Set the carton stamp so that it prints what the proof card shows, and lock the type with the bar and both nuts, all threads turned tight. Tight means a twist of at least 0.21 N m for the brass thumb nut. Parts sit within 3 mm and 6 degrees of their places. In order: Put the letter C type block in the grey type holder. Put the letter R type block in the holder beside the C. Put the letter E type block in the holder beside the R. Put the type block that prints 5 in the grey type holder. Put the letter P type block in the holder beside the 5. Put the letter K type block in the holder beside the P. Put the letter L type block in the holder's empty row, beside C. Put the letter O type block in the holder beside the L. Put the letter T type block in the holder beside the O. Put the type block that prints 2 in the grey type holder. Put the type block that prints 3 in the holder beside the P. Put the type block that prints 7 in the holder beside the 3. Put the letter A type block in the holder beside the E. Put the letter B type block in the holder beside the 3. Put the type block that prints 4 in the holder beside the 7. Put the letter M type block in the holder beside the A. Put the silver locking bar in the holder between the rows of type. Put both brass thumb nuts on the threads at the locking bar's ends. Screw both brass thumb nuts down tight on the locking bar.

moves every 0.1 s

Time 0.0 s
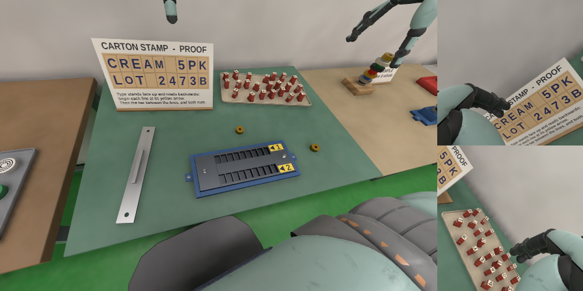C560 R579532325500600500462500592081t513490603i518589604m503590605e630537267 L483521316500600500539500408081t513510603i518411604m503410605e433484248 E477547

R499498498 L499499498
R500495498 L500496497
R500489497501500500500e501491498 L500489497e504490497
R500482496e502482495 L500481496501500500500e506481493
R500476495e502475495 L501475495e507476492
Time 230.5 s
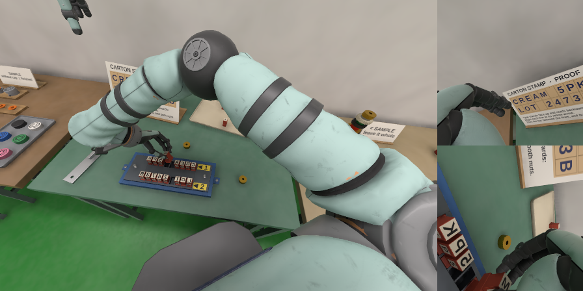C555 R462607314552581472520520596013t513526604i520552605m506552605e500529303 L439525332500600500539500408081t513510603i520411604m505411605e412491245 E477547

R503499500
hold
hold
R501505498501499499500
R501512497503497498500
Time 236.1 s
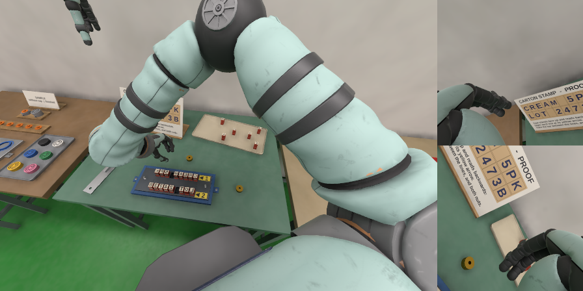C552 R461603320526597501512496599026t513521604i520559605m505559605e505517305 L436525339499600501540501408081t513510603i520411604m505411605e412494251 E477547

R501479499e501483498 L501480499e503482501
R501479499e501483497 L501479499e503482501
R501480499e501483498 L501480500e503483501
R501482500e501485499 L501482500e502483502
R501487500e499488500 L501487500e500484502
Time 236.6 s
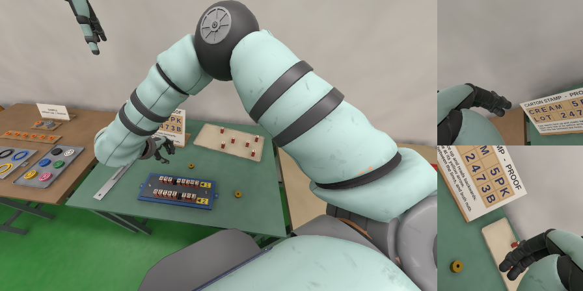C550 R459605324526597501511496599026t513521604i520559605m505559605e504519308 L434527343499600501540501408081t513510603i520411604m505411605e412496254 E477547

R501494500e499495501 L501494501e500492502
Re500500501
hold
hold
hold
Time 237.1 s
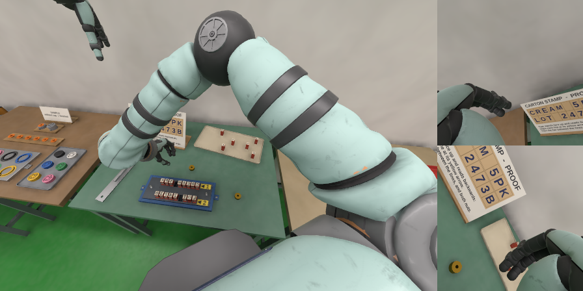C550 R459607324526597501511496599026t513521604i520559605m505559605e504520308 L434529344499600501540501408081t513510603i520411604m505411605e411496255 E477547

L502497498500500500500
B500504494
B501513482
B503523468
L495499497500500499500 B505533455
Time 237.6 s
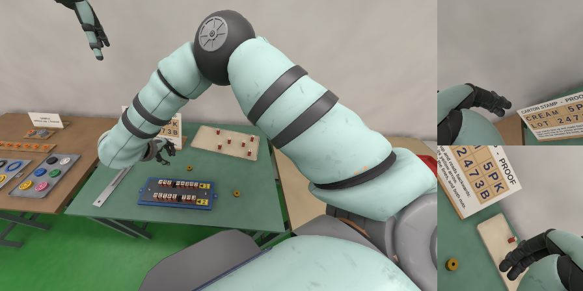C550 R458606324525597501511496599026t513521604i520559605m505559605e502519308 L433529344499600500540501408081t513510603i520411604m505411605e410496254 E477547

L492500497 B506541444
B507547435
B508551430
B509552428
B509551429
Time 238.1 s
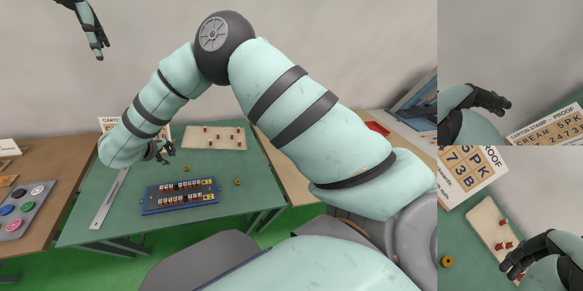C549 R459606325526597501511496599026t513521604i520559605m505559605e505520310 L434529344500600500540500408081t513510603i520411604m505411605e414496255 E477547

B508548433
B507543440
B505535451
B503526464
B502517478
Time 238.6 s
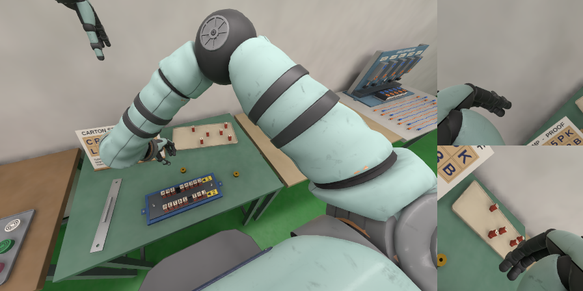C550 R460607324526597501511496599026t513521604i520559605m505559605e506519309 L435529344500600500540500408081t513510603i520411604m505411605e414496255 E477547

B501507491
hold
hold
hold
hold
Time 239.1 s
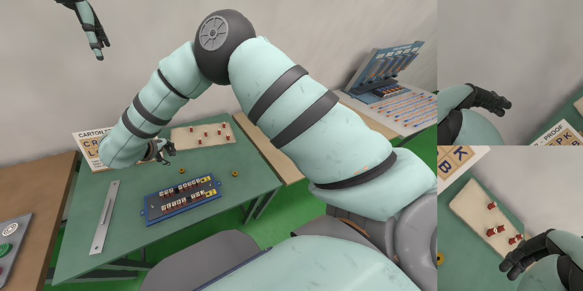C550 R459606324526597501511496599026t513521604i520559605m505559605e503519308 L434529344499600500540500408081t513510603i520411604m505411605e410496255 E477547

hold
hold
hold
hold
hold
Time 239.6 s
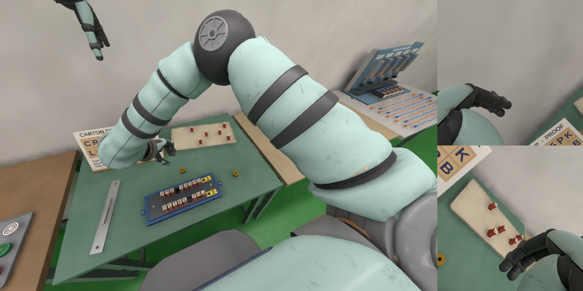C550 R459606324526597501511496599026t513521604i520559605m505559605e504519308 L434529344500600500540500408081t513510603i520411604m505411605e411496255 E477547

E510502
E535506
E567511
E593516
E600517
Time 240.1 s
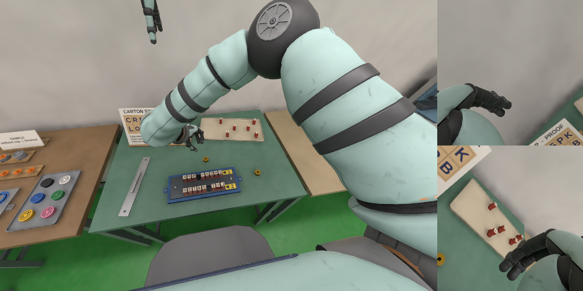C553 R488605333525597494539496592026t513521604i520559605m505559605e527518305 L470528359500600500512500401081t513510603i520411604m505411605e423495280 E494550

E586515
E555509
hold
hold
hold
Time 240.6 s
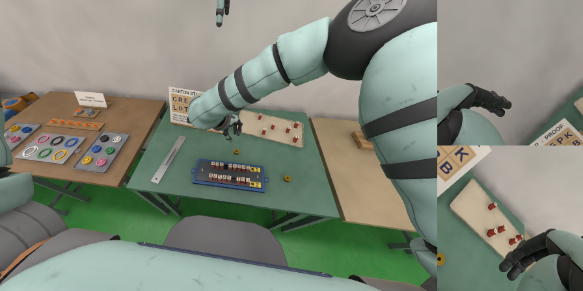C555 R514604333523597488561496579026t513521604i520559605m505559605e545517296 L503527363500600500487500401081t513510603i520411604m505411605e438494298 E508552

hold
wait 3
L502500498499500499500
L505505496497501497500
L510511493494503495500
L515516490491504491500e499509508
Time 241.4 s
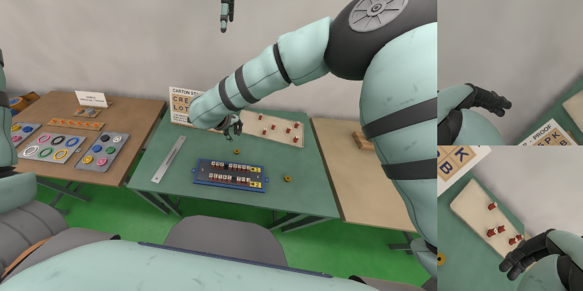C555 R514604333523597488561496579026t513521604i520559605m505559605e545517296 L506531361506600493484494401081t513510603i520411604m505411605e437496300 E508552

L520520487487504488500
L523522482483504484500
L527523478480504481500e494522515
L529521475476504477500e494524515
L530516473473503474500e492530517
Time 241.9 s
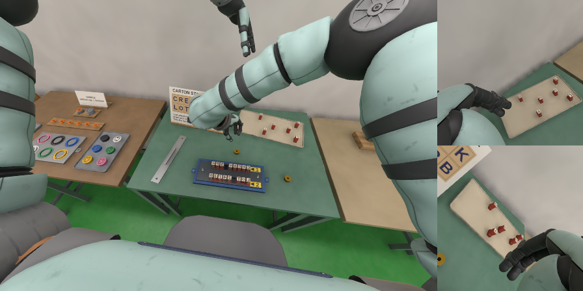C555 R514604333523597488561496579026t513521604i520559605m505559605e545517296 L521543349537583457470467410081t513510603i520411604m505411605e435505306 E508552

L529509472469500471500e490535518
L527500474466497469500e488538517
L522491479462495467500e488542516
L516483487458492465500e485546513
L507477500455489465500e483550510
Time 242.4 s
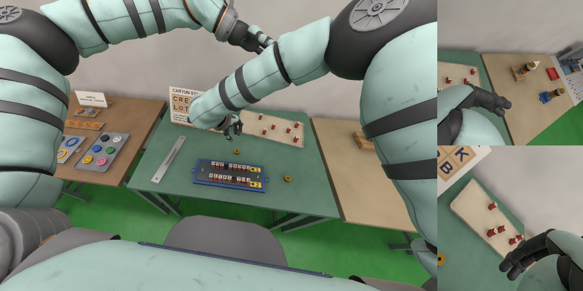C555 R514604333523597488561496579026t513521604i520559605m505559605e545517296 L534537338572505431448439440081t513510603i520411604m505411605e428526314 E508552

L495474514451486466500e482553507
L483478529447484467500e480553502
L471487543444482469500e480556498
L459499553442481471500e477555492
L450516558440482472500e477554487
